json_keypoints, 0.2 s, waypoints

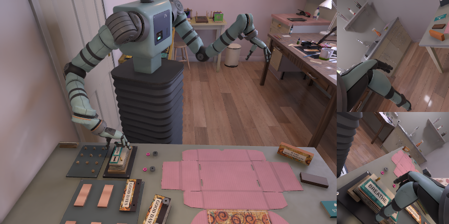R 66 -475 904, 2 -1 -100, 93 35 1, 60, tips 13 -11 103, 13 87 105, 5 36 65. L 524 184 1116, 0 0 -100, -100 0 0, 81, tips 13 10 103, 18 -89 104, 3 -90 105. Base. Camera 525 -971 1519, -34 75 -57, 92 40 -3
{"right": {"points": [63.9, -473.9, 1023.9, 28.9, -489.1, 903.4, 103.4, -460.9, 904.5], "thumb": [12.9, -10.7, 103.2], "index": [12.9, 86.8, 104.6], "middle": [5.3, 36.3, 65.4]}, "left": {"points": [524.6, 183.7, 1235.8, 474.1, 183.6, 1116.0, 574.7, 183.6, 1115.7], "thumb": [12.8, 10.3, 103.3], "index": [17.8, -89.0, 104.3], "middle": [3.4, -89.5, 105.2]}, "base": [0.0, 0.0, 0.000]}

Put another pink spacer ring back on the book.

{"right": {"points": [69.3, -469.6, 1026.8, 38.8, -484.7, 906.3, 103.9, -455.4, 907.4], "thumb": [12.9, -3.7, 103.7], "index": [12.9, 77.7, 100.6], "middle": [5.2, 36.1, 62.8]}, "left": {"points": [524.7, 183.6, 1235.8, 474.1, 183.6, 1115.9, 574.7, 183.5, 1115.7]}, "base": [0.0, 0.1, 0.000]}
